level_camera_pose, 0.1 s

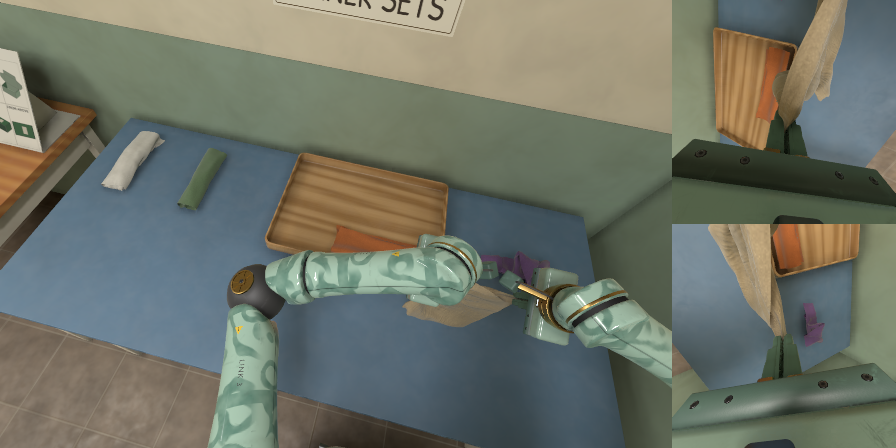R 379 595 216, 10 91 41, 22 -42 88, 2. L 192 597 274, 11 90 41, -21 43 -88, 3. Base. Camera 874, 4 85 53, 100 -5 0
R595649304510591541522458588002 L548649318511590541479543412003 B500500500

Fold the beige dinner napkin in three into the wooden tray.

R593642309513585551520448583004 L544643322514585551480553417006
